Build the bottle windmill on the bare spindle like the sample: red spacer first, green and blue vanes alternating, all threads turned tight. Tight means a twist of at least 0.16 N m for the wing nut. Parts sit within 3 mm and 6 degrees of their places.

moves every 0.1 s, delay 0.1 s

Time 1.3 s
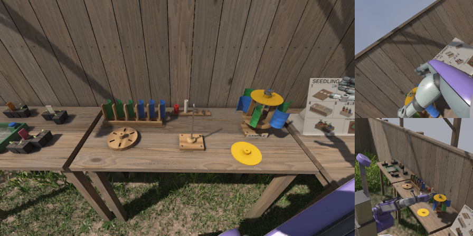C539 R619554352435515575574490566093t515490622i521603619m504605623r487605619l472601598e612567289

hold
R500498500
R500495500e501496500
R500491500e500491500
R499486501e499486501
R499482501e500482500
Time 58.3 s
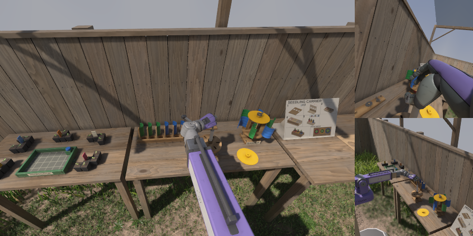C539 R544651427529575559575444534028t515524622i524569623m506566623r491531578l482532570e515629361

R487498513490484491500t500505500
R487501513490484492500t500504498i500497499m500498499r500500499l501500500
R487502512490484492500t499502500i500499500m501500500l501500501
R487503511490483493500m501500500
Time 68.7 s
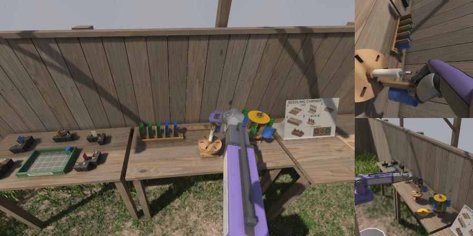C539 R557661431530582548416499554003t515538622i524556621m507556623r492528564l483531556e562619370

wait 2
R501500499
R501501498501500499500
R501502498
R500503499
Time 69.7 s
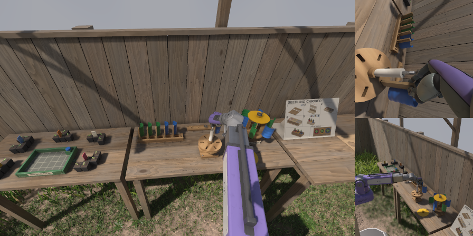C539 R557663431531582549416500554003t515538622i524556621m507556623r492528564l483531556e561621370

R500504499
R501504499
R501504500
R500505500
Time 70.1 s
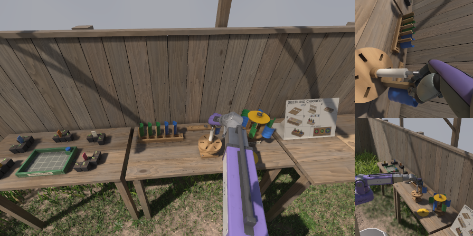C539 R557666431531582549416500554003t515538622i524556621m507556623r492528564l483531556e561623369

R500505499
R500505499
R500504499
hold
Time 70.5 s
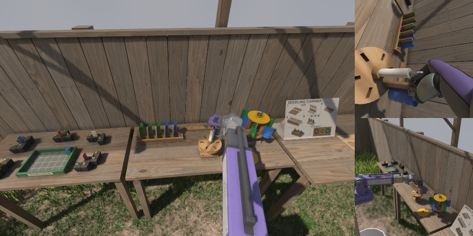C539 R557668431531582549416499554003t515538622i524556621m507556623r492528564l483531556e561625370

R500499499
hold
hold
hold
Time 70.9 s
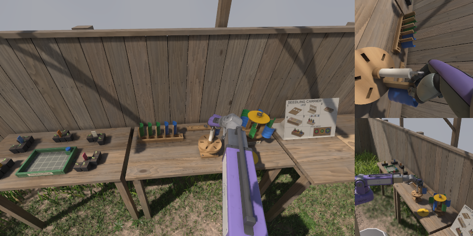C539 R557668431531582549416499554003t515538622i524556621m507556623r492528564l483531556e561625370

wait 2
Rt502512496i499496499m499494498
Rt501504499i500499500m500498500r500500499
Rt500499500i500501500m500501500r500500499
Rr499500500
Ri500501500m500501499r499500500
Rt500499499i500501500m500501499r500500499
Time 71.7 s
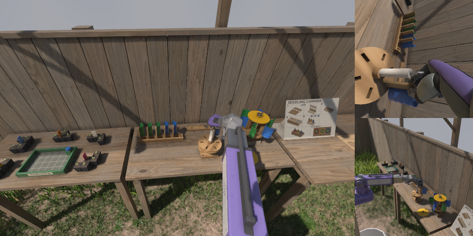C539 R557668431531582549416499554007t514536622i524557622m507558623r492528565l483531556e561625370

Rt500497500i500503501m500503500r500500499
Rt500493500i500508501m500506500r500500503l500499504
Rt501493500i500508501m500507500l500500505
Rt501496500r499502508l499500509
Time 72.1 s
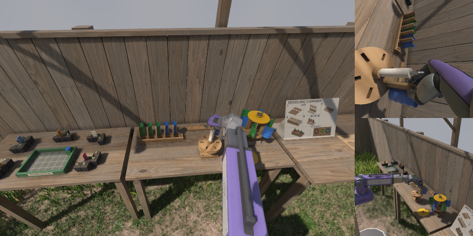C539 R557668431531582549416499554012t514533622i524560622m507561623r492528565l483531557e561625370

Rr500501506l500501506
Rr500501504l500500506
Rr500501503l500500505
Rr500501503
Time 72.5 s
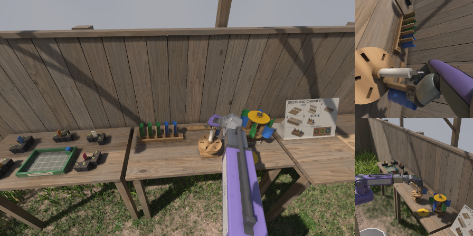C539 R557668431531582549416499554022t515529622i524566623m507566623r492530574l482531566e561625370

Rr500501503l500501502
Rr500501502l500501502
Rr499501502l500501502
Rl500501502
R501494499l500501502
R501483499
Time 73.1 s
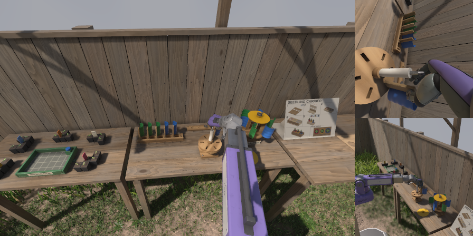C539 R557667431531582549416500554022t515529622i524566623m507566623r491531578l482532570e561624370

R496478502500499500500
R488481506499497500500
R475486513499493500500
R461489518498490499500
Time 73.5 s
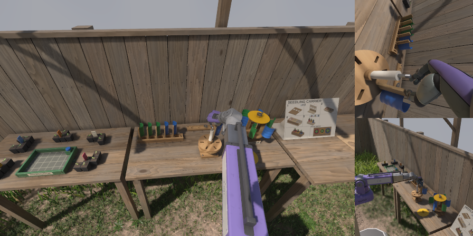C539 R554661433530582549414500552022t515529622i524566623m507566623r491532579l482532570e560619371

R450491521498487499500
R446493520498487499500
R444497518498487500500
R444500516498487501500
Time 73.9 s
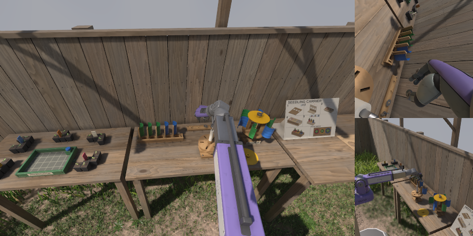C539 R531658442522583551406503535022t515529622i524566623m507566623r491532579l482532570e545615385

R443503514499487501500
R443505512499488501500
R443507510499488501500
R442509508499489502500
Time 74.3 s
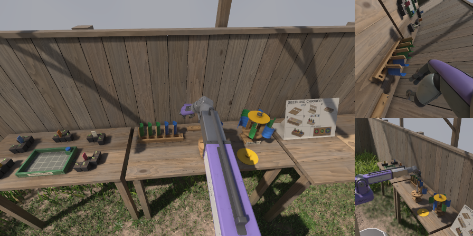C539 R510660447513584552402503520022t515529622i524566623m507566623r491532579l482532570e534615392

R443512506500490502500
R444514505500490502500
R444517504500490502500
R445520502500491503500
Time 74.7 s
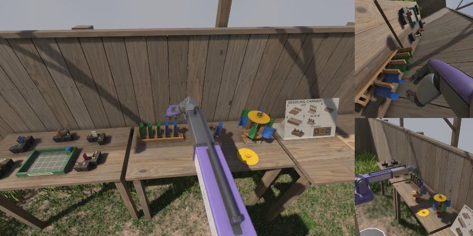C539 R484666450504585553400502504022t515529622i524566623m507566623r491532579l482532570e514621401

R447523500501492503500
R450527498502493503500
R459530498502495503500
R471532497501496503500
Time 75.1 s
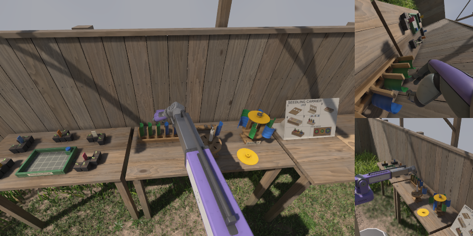C539 R463677450496584554400498495022t515529622i524566623m507566623r491532579l482532570e499632403

R484528498501497502500
R494521498
R500514498
R502508499
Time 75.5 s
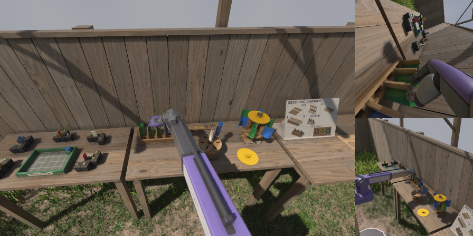C539 R459686450493584554400497492022t515529622i524566623m507566623r491532579l482532570e496640404

R502504500
hold
hold
hold
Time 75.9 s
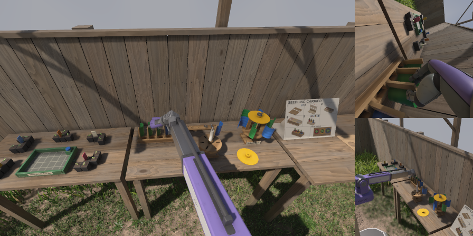C539 R459688450493584554400497492022t515529622i524566623m507566623r491532579l482532570e497642404

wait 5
R502498499
hold
hold
hold
Rt500503500i500494499m500497500
Rt500505500i500492498m500496500
Ri500493499m500496500
